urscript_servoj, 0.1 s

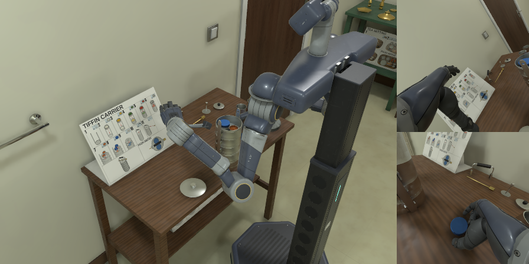R joints 94 25 -109 87 63 -51 -21, 399 -120 19, -20 43 -88, 91 42 0, 45, tips 15 6 124, 14 88 125, 7 44 74, -10 41 66, -22 39 60. L joints 95 37 -39 110 95 -95 -43, 375 364 357, 41 -28 -87, -71 50 -50, 96, tips 15 28 114, 21 -121 115, 4 -122 116, -13 -122 112, -28 -118 91. Torso joints 664. Base. Camera -492 1180 1255, 53 -58 -62, -74 -67 0
servoj([1.6401, 0.4340, -1.9096, 1.5155, 1.1063, -0.8879, -0.3581]) # right
rq_move(135) # right
set_thumb([0.015, 0.006, 0.124]) # right
set_index([0.014, 0.088, 0.125]) # right
set_middle([0.007, 0.044, 0.074]) # right
set_ring([-0.010, 0.041, 0.066]) # right
set_little([-0.022, 0.039, 0.060]) # right
servoj([1.6646, 0.6464, -0.6850, 1.9147, 1.6496, -1.6541, -0.7446]) # left
rq_move(0) # left
set_thumb([0.015, 0.028, 0.114]) # left
set_index([0.021, -0.121, 0.115]) # left
set_middle([0.004, -0.122, 0.116]) # left
set_ring([-0.013, -0.122, 0.112]) # left
set_little([-0.028, -0.118, 0.091]) # left
set_torso([0.664])
set_base([0.000, 0.000, 0.0000])

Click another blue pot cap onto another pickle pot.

servoj([1.6312, 0.4425, -1.9296, 1.5018, 1.1167, -0.8566, -0.3576]) # right
rq_move(134) # right
set_thumb([0.015, 0.005, 0.124]) # right
set_little([-0.021, 0.039, 0.060]) # right
servoj([1.6648, 0.6461, -0.6852, 1.9142, 1.6493, -1.6542, -0.7455]) # left
set_base([0.000, 0.000, 0.0001])
